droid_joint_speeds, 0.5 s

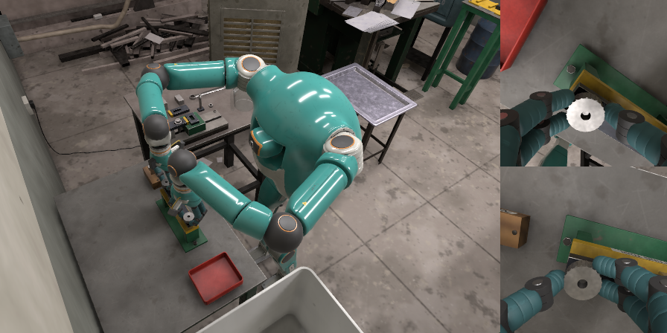R joints 98 49 -63 101 93 -98 -34, 467 -86 129, -1 0 -100, -29 96 0, 23, tips 0 -23 145, 12 16 147, -12 18 146. L joints 99 46 -64 99 -87 98 15, 472 72 131, 0 0 -100, 52 -85 0, 26, tips 0 26 146, 12 -16 147, -12 -18 148. Torso joints 450. Base. Camera 699 645 1033, -41 -53 -74, -83 56 5

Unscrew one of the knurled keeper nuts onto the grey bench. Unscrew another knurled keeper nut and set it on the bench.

[-0.03, -0.01, 0.04, -0.01, -0.02, -0.03, -1.74, 0.95, 0.000, 0.010, -0.005, 0.000, -0.010, -0.005, 0.000, -0.008, -0.003, 0.01, 0.01, -0.01, 0.00, 0.01, -0.02, 1.72, 0.95, 0.000, -0.054, -0.027, 0.000, 0.040, -0.018, 0.000, 0.045, -0.022, 0.000, 0.000, 0.000, 0.000]
